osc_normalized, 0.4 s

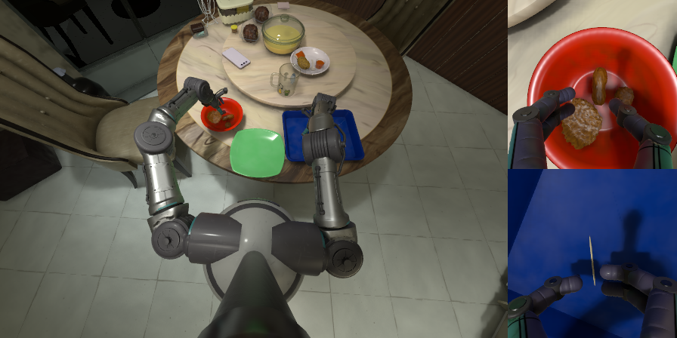R 455 -185 803, 0 0 -100, 71 -70 0, 13, tips 0 -13 84, 8 11 84, -8 11 85. L 514 180 854, 38 -26 -89, -87 -42 -25, 27, tips 0 19 96, 8 -19 96, -8 -19 96. Camera 36 5 1415, 36 3 -93, 9 -100 0

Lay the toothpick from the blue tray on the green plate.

[-0.043, -0.038, -0.221, 0.000, 0.000, 0.000, 0.67, 0.000, 0.000, 0.000, 0.000, 0.000, 0.000, 0.000, 0.000, 0.000, 0.000, 0.000, 0.000, 0.000, 0.000, 0.000, 0.33, 0.000, 0.000, 0.000, 0.000, 0.000, 0.000, 0.000, 0.000, 0.000]
